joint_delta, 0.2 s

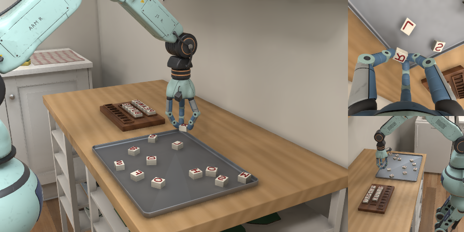R joints -7 39 88 0 48 -110, 554 68 944, -1 1 -100, -45 89 1, 22, tips 0 -35 147, 8 5 148, -11 6 148. Torso joints 310. Base. Camera 1 -952 1377, 43 84 -33, 89 -46 -1

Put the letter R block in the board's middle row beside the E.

R451493489492520704485t500507499i498497499m503495498 B500500500
